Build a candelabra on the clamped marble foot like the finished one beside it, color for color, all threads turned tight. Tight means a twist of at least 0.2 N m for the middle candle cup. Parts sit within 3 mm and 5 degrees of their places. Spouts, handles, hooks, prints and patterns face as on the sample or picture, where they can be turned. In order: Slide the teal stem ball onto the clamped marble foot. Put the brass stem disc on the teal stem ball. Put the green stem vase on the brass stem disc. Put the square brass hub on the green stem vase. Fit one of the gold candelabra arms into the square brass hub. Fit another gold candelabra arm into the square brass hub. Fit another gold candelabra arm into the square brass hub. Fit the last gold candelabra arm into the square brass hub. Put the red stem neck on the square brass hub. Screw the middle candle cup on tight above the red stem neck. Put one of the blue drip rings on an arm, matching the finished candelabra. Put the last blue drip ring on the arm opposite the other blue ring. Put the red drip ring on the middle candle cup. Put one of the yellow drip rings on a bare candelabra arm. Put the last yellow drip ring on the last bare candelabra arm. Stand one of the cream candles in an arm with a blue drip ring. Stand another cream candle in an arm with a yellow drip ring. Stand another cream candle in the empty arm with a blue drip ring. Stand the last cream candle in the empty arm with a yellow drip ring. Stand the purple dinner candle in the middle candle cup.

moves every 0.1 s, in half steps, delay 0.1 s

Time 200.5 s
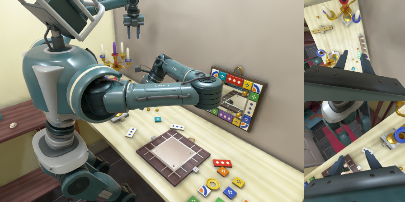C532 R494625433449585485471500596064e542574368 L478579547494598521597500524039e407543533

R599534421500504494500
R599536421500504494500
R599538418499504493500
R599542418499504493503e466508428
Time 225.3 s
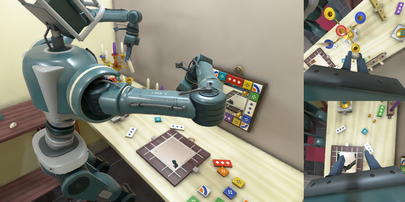C532 R532622443464590524556501583061e538572356 L467598506475596484497515599016e406546535

L422486428495414530500e440486504
L422492431498418530500e435488504
L421496434499426528500e429488501
L421502434499440523500
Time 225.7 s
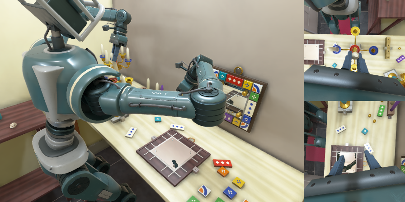C532 R532622443464590524556501583061e538572356 L450595491471590466437509577016e392543535

L426506435499456517500
L431516436501472510500
L441524440500486506500e466500496
L462530459
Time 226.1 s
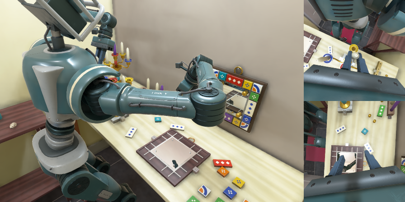C532 R532622443464590524556501583061e538572356 L434597477473587459417501556016e382543535

L481532480
L495524494
L500514497
L501506499
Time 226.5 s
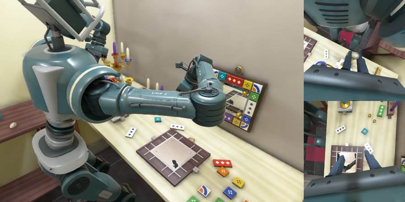C532 R532622443464590524556501583061e538572356 L430602473472586458417500555016e382545536

hold
hold
L503514500501500499500
L506526500
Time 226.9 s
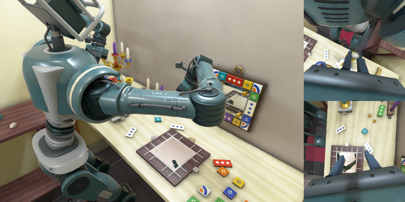C532 R532622443464590524556501583061e538572356 L430603473473587458417501556016e382545536

L504534502
L501534501
L500526500
L499516499
